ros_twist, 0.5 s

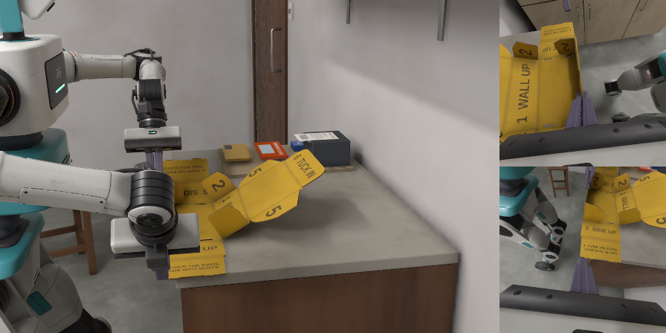R 348 -356 876, 0 64 -76, 100 0 0, 0. L 334 -26 884, 0 -50 -87, -100 0 0, 3. Base. Camera 387 -1226 1337, 13 94 -31, 99 -14 -2

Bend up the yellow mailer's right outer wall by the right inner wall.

right_twist: {linear: {x: -0.005, y: 0.061, z: -0.058}, angular: {x: 0.00, y: 0.00, z: 0.00}}
right_gripper: {position: 0.000}
left_twist: {linear: {x: 0.000, y: 0.000, z: 0.000}, angular: {x: 0.00, y: 0.00, z: 0.00}}
left_gripper: {position: 0.000}
cmd_vel: {linear: {x: 0.000, y: 0.000}, angular: {z: 0.000}}
